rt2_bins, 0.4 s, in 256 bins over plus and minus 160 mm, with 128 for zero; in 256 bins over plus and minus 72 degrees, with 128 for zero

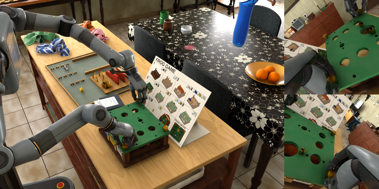R 495 -293 132, 0 1 -100, 100 -5 -1, 17, tips 17 31 123, 25 63 124, 6 65 124, -14 43 56. L 633 -8 129, 1 0 -100, -42 91 0, 17, tips 17 -31 123, 25 -65 124, 6 -65 124, -14 -43 56. Base. Camera 326 -1125 983, 23 78 -58, 96 -29 -1

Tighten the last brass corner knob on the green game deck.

0 129 128 128 128 128 104 249 128 129 127 128 127 127 128 127 128 128 128 128 128 128 128 128 128 102 249 128 128 128 128 128 128 128 128 128 128 128 128 128 128 128
